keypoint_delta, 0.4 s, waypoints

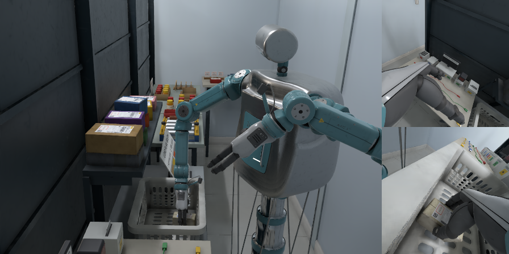R -8 989 1446, 11 99 8, -15 10 -98, 47, tips 15 13 124, 21 75 126, 4 76 125. L 99 392 873, -42 62 66, 62 -34 71, 96, tips 15 12 123, 21 -106 124, 4 -106 125. Base. Camera 1751, 1 35 94, 100 -2 0

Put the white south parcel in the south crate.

R499493500498502485503499514t501512499i500491499m500496500 B500500499
